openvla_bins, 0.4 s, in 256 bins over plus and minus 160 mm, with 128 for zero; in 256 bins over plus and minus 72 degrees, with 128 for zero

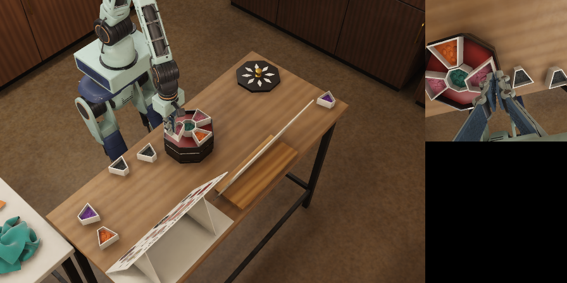R -147 -44 1701, -1 61 79, -66 59 -47, 2. Base. Camera 1479, 1 -62 -78

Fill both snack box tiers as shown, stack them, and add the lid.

128 138 142 126 129 127 0 128 128 128
